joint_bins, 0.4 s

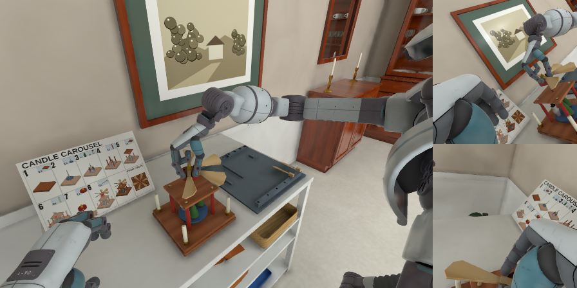R joints 104 13 -73 97 68 -70 46, 664 263 252, -23 18 -96, 75 65 -5, 9, tips 21 37 153, 24 77 155, 9 55 80. L joints 29 50 43 99 104 -89 -46, 559 600 296, 37 -35 -86, -61 60 -51, 62, tips 22 -17 153, 30 -99 154, 6 -99 154. Torso joints 447. Camera 224 640 664, 56 -68 -47, -77 -63 -2

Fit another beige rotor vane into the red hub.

130 128 130 128 130 126 128 26 128 129 128 128 128 128 128 128 132 128 128 128 128 128 128 128 132 128 128 128 128 128 128 128 128 128 128
